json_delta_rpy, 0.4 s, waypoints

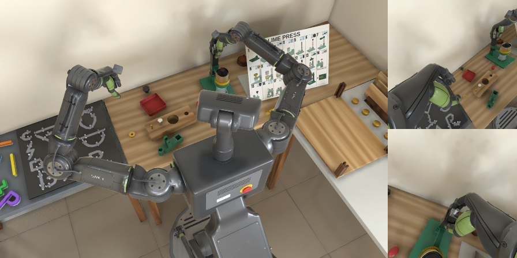R 608 -266 208, 2 28 -96, 100 -9 -1, 25, tips 15 25 124, 24 64 125, 6 64 125, -10 43 56, -22 41 51. L 398 225 411, -6 -25 -97, -96 26 -1, 35, tips 16 -21 125, 21 -72 125, 5 -72 125, -13 -72 122, -27 -75 109. Base. Camera -429 274 1309, 52 -21 -83, -41 -91 -3

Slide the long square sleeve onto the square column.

{"right": {"position": {"x": 0.3, "y": 0.5, "z": -0.2}, "grip": 0.33, "thumb": {"thumb_x": -0.1, "thumb_y": -4.3, "thumb_z": 0.0}, "index": {"index_x": -0.1, "index_y": 5.1, "index_z": 0.0}, "middle": {"middle_x": 0.1, "middle_y": 5.1, "middle_z": 0.0}, "ring": {"ring_x": -0.1, "ring_y": 0.3, "ring_z": -0.2}, "little": {"little_x": 0.5, "little_y": -0.4, "little_z": 0.9}}, "left": {"position": {"x": 0.2, "y": -0.1, "z": -0.1}, "rotation": {"roll": -0.1, "pitch": 0.0, "yaw": 0.0}, "thumb": {"thumb_x": -0.1, "thumb_y": -0.1, "thumb_z": 0.0}, "index": {"index_x": 0.1, "index_y": -0.9, "index_z": 0.1}, "middle": {"middle_x": 0.0, "middle_y": -0.1, "middle_z": 0.0}, "ring": {"ring_x": 0.1, "ring_y": 0.2, "ring_z": 0.4}, "little": {"little_x": 0.1, "little_y": -0.1, "little_z": 0.0}}, "base": {"forward": 0.0, "left": -0.1, "turn_left": 0.0}}
